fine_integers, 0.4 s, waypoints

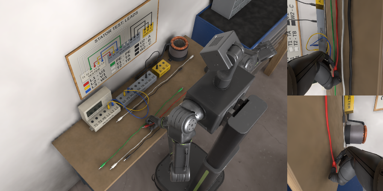R 291 -438 853, 9 -67 -73, 99 14 0, 4, tips 15 27 90, 15 51 92, 6 37 62, -9 34 55, -18 33 50. L 311 158 853, 28 63 -73, -91 41 0, 1, tips 15 -30 89, 16 -51 90, 6 -36 59, -8 -34 53, -17 -33 48. Base. Camera -180 704 2383, 37 -38 -85, -72 -70 1
29068,-43845,85277,16440,18848,-6470,362,1478,2741,9031,1535,5060,9178,568,3664,6236,-850,3388,5539,-1763,3328,4981,31073,15762,85304,-13326,20592,5328,91,1496,-2996,8924,1594,-5068,9012,569,-3627,5911,-793,-3384,5256,-1740,-3296,4777,0,0,0

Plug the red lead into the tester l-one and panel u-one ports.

28996,-43509,87261,16420,18865,-6478,0,1610,3892,8380,1763,3733,8427,569,3664,6035,-850,3388,5339,-1815,3338,4912,31044,15461,87302,-13304,20593,5340,0,1661,-3977,8465,1742,-4045,8593,570,-3630,5488,-791,-3383,4987,-1746,-3298,4544,-10,11,0
